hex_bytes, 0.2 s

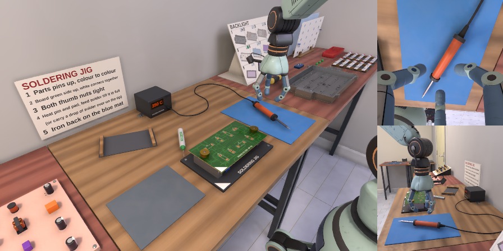R 283 361 729, -1 100 -1, 94 1 34, 51, tips 0 -33 146, 29 17 147, -29 17 147. Base. Camera 1269, -1 56 83, 100 2 0

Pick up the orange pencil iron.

82E8328978008027DDA4C800800800800800800800800800800800800
